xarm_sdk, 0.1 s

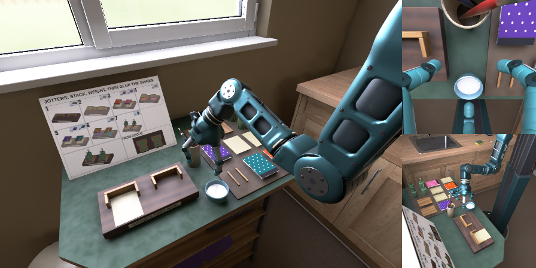R 364 191 104, 0 1 -100, -17 -98 -1, 95, tips 0 -56 153, 49 28 153, -48 27 152. Base. Camera -103 266 551, 80 -10 -59, -14 -99 -2
arm.set_servo_cartesian([363.6, 191.4, 104.1, -179.4, -0.1, -9.9])
arm.set_gripper_position(545)
arm.move_thumb(0.0, -56.0, 152.8)
arm.move_index(48.6, 28.0, 152.6)
arm.move_middle(-47.5, 27.4, 152.2)
base.move(0.0, 0.0, 0.0)

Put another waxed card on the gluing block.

arm.set_servo_cartesian([388.7, 140.1, 101.6, -179.9, -0.2, -10.0])
arm.move_thumb(0.0, -55.8, 152.7)
arm.move_index(48.6, 27.9, 152.6)
arm.move_middle(-47.5, 28.1, 152.2)
